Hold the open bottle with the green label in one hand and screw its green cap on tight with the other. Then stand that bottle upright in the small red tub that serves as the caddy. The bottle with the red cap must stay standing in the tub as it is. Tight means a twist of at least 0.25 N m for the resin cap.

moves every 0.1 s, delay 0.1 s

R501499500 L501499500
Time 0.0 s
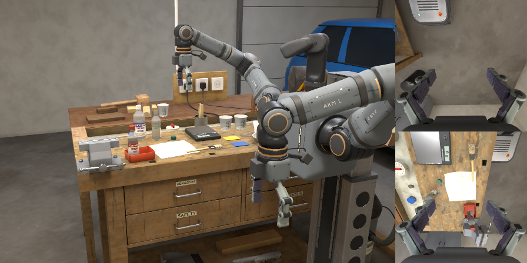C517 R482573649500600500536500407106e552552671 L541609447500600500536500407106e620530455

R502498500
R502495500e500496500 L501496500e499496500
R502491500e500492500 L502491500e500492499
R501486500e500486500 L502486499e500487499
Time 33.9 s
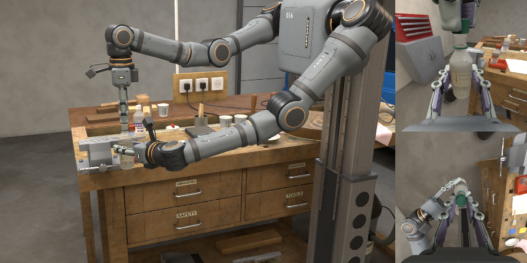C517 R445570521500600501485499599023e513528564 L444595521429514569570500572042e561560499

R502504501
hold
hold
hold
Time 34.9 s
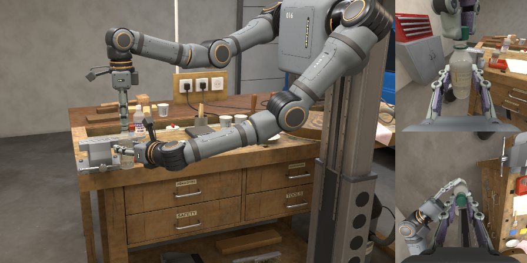C517 R445572521500600501485499599023e513529564 L444595521429514569570500572042e561560499

R503503501499501500500
R503502501500509500500
R503500502500520500500
R502500501500534500500
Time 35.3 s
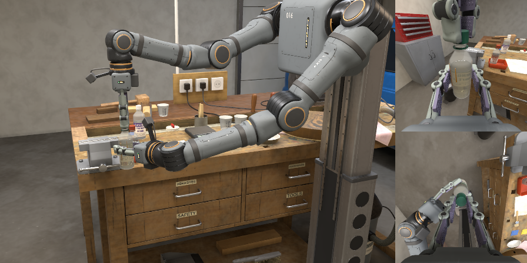C517 R445573521500600500487500599023e513529564 L444595521429514569570499572042e561560499

R502500501500546500500
R502500501500553500500
R502500501500556501500
R502500501500556501500
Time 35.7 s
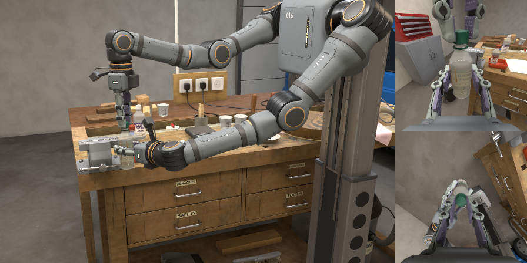C517 R445573521500600500535500594023e513529564 L444595521429514569570499572042e561560499

R502500501500556500500
R502500501500556500500
R502500501500556500500
R502500501500557500500
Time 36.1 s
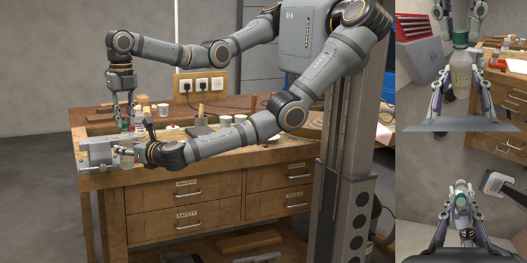C517 R445573521500600500586500551023e513529564 L444595521429514569570500572042e561560499

R502500501500557500500
R502500501500557500500
R502500501500556500500
R502500501500556500500
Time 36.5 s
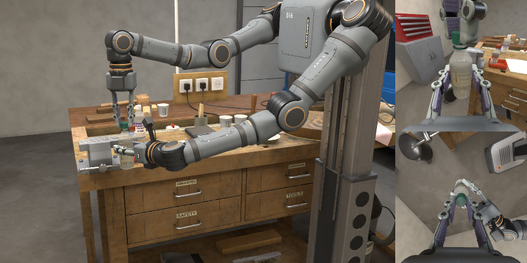C517 R444573521500600500599500485023e513529564 L444595521429514569570500572042e561560499

R502500501500556500500
R502500502500556501500
R502500502500556501500
R502500502500556500500
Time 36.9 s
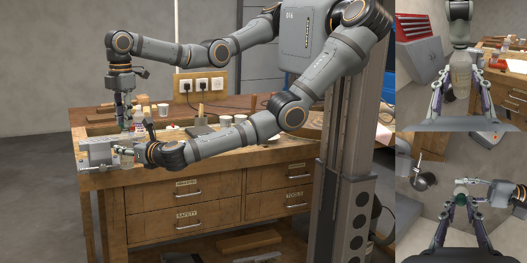C517 R444574521500600500568500427023e513529564 L444595521429514569570500572042e561560499

R502500502500556500500
R502500502500557500500
R502500501500557500500
R502500501501556500500
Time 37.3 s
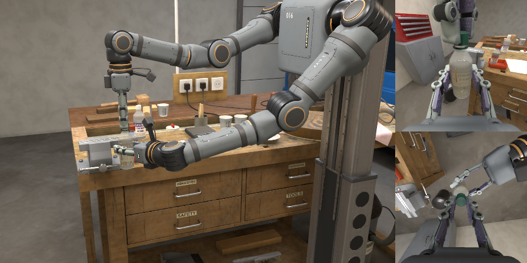C517 R444574521500600500507500400023e513529565 L444595521429514569570500572042e561560499

R503500501501556501500
R503500502500556501500
R503500502500556501500
R503500502500556500500
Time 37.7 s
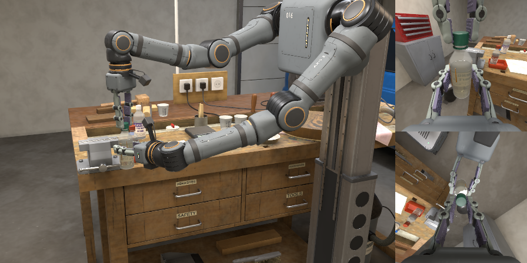C517 R444574521500600500443500418023e513529564 L444595521429513569570499572042e561560499

R502500502500556500500
R502500501500557500500
R502500501500556500500
R502500501500552501500
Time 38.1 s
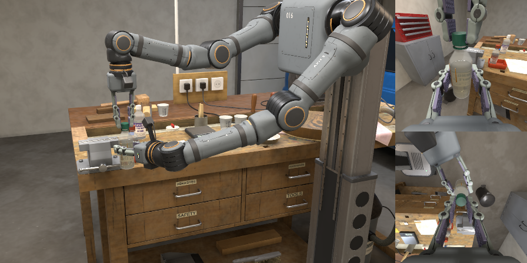C517 R444574521500600500404500471023e513529565 L444595521430514570570499571042e560560499

R502499502501546501500 L502497500499499501490
R502499502501538501500
R502499501500531501500
R502500501500520501500
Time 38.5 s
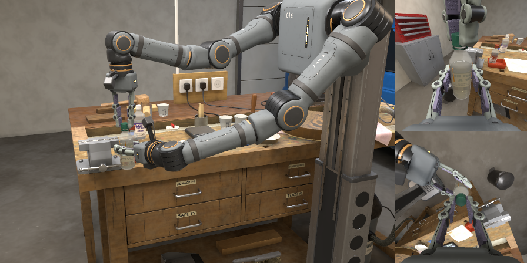C517 R445574521500600500403500525024e513529565 L444595521430514570571500570041e560559499

hold
hold
hold
hold
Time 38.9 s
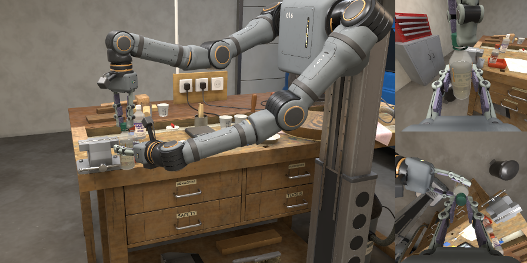C517 R445574521500600501409500541023e513530565 L444595521430514570571500571041e560560499

hold
hold
L502497500500498501527
hold
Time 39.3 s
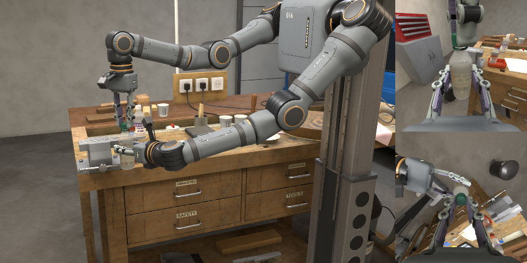C517 R445574521500600501409500541023e513530565 L444595521430514570571500571041e560560499

hold
hold
hold
R502497500500500500500
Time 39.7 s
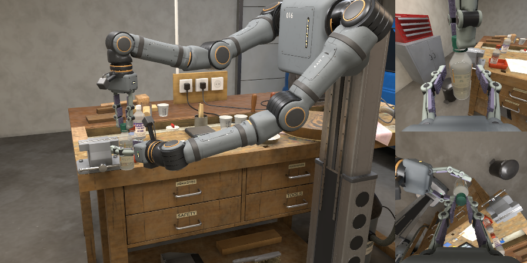C517 R445575521500600501409500542023e513530565 L444594521429514569570500572068e561560499

L504499499
L506498497
R503498502 L512497491
R503499503 L518495484
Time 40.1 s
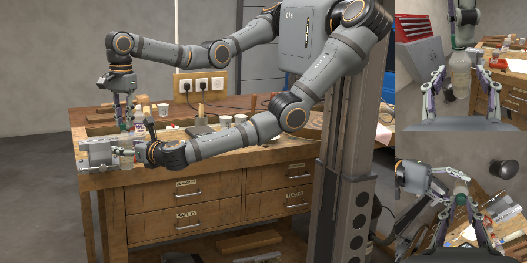C517 R444574521500600501409500542023e513529564 L445594520429514569569500572068e562561500

R502501507499501501500 L525493478
R501504513498502501500 L530490474
R501509524497504502500 L533487473501500500500
R502512535496505503500 L532484477
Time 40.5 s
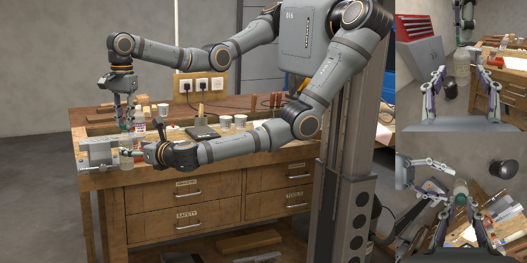C517 R444575524499600499410500544023e514532566 L453592512429514569569500572068e569566498

R505513546494507503500 L528483483
R507513555492508504500 L521485489
R510511561492509504500 L514489495
R513508564492509504500
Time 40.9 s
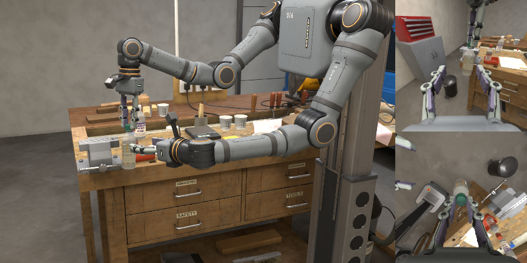C517 R445580539494599491414500551023e518548575 L462587506429514569569500572068e579571496

R515504564493508503500 L503496500
R515502564493508503500
R515500564495509501500
R514499565497509500500
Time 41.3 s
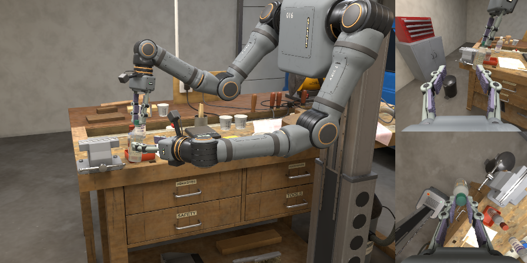C517 R449582562488598482420501560023e524561594 L463586506429514569569500572068e580572495

R512499565500510498500
R510500566502510496500
R506502566504511495500
R502504566506511494500
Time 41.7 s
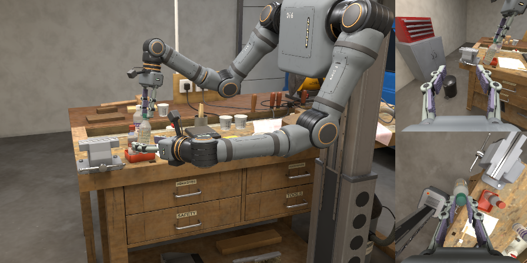C517 R453582584489598483427503569023e527563619 L463586506429514569569500572068e580572495

R497507564508511493500
R492510561509512493500
R489511554509511493500
R487510545508510495500
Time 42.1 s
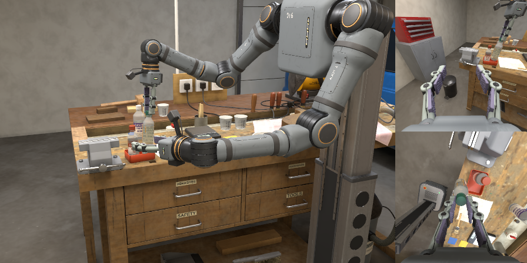C517 R450586607495600493438503578023e526557635 L463586506429514569569500572068e580572495

R488508534506508496500
R491506523504505498500
R494503513502503499500
hold
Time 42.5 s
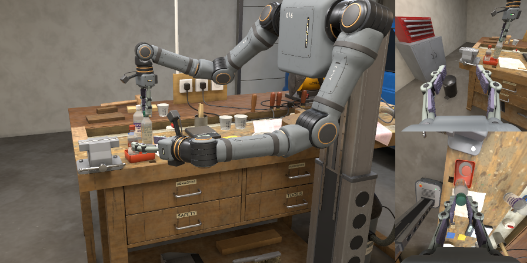C517 R446589618500600499445501583023e523553636 L463586506429514569569500572068e580572495

hold
hold
hold
hold
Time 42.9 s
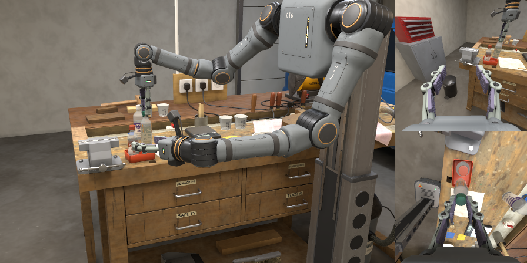C517 R445590619500600500445500584023e523553636 L463586506429514569569500572068e580572495

hold
hold
R501497498 L501499498
R501497497
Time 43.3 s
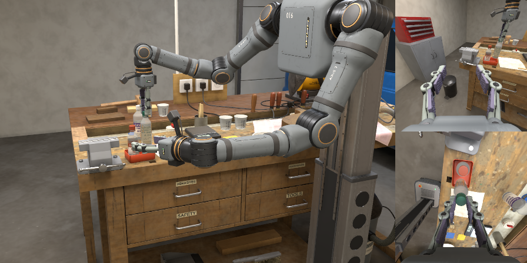C517 R445590619500600500445500584023e523553636 L463586506429514569569500572068e580572495

hold
hold
hold
R502500500 L502499499
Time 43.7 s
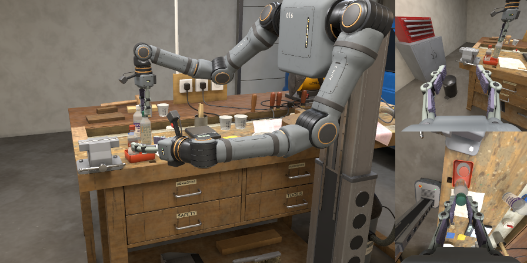C517 R445589618500600500445500584023e522553635 L463586506429514569569500572068e580571495

R501502499501500501500
R500506499
R499510498
R499515498
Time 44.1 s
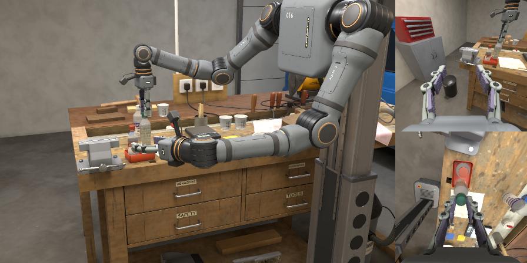C517 R444591618500600501445499584023e522553634 L463586506429514569569500572068e580571495

R499519498
R500520499501500500500
R501519499
R502515499
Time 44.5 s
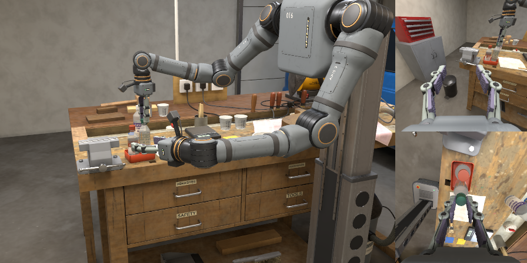C517 R444598618500600501445499584023e523555632 L463586506429514569569500572068e580571495

R502510499
R502506500
R502503500
hold
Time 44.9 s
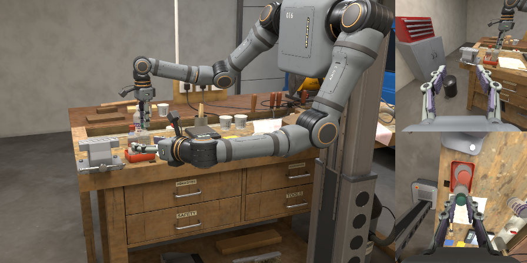C517 R444602618500600502445499584023e524556631 L463586506429514569569500572068e580571495

hold
R501500499500500500513
hold
hold
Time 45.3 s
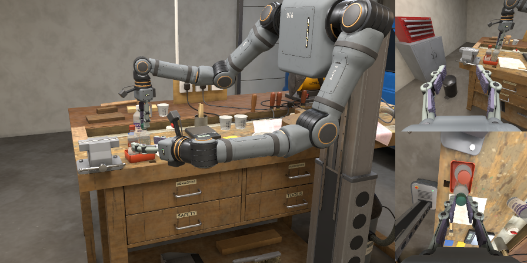C517 R444603618500600502445499584026e524556631 L463586506429514569569500572068e580571495

hold
R502497499
R502495499
R502491500
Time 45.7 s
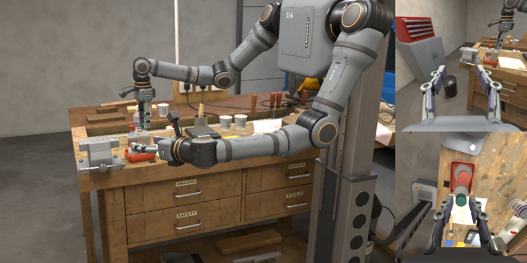C517 R443603618500600501445499584036e524556631 L463586506429514569569500572068e580571495

R502483500
R501475499
R498466498
R496461497
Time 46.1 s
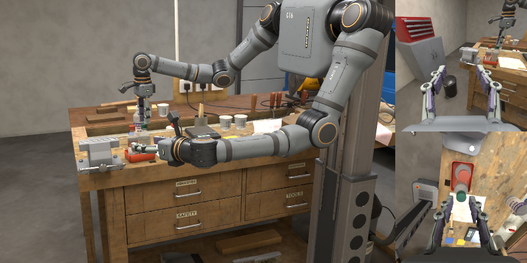C517 R443597618500600501445499584036e523555632 L463586506429514569569500572068e580571495

R494460497
R493463496
R494471497
R496480497
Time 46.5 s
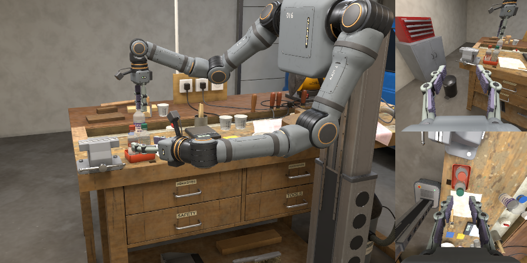C517 R441584617500600501445499584036e518551631 L463586506429514569569500572068e580571495

R499488498
hold
hold
hold
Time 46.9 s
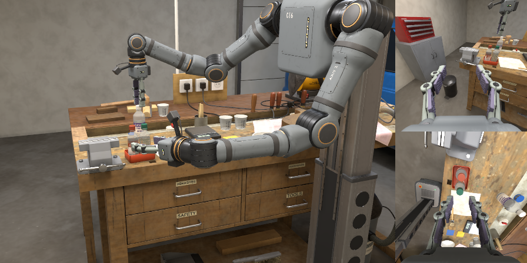C517 R440580616500600501445499584036e516549629 L463586506429514569569500572068e580571495

hold
hold
hold
hold
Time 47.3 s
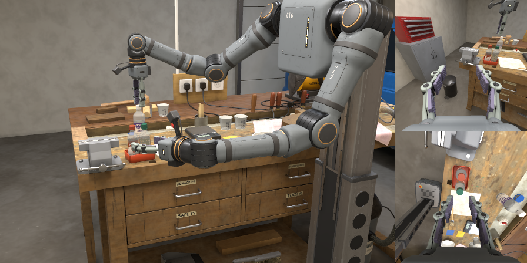C517 R440580616500600501445499584036e516549629 L463586506429514569569500572068e580571495

hold
hold
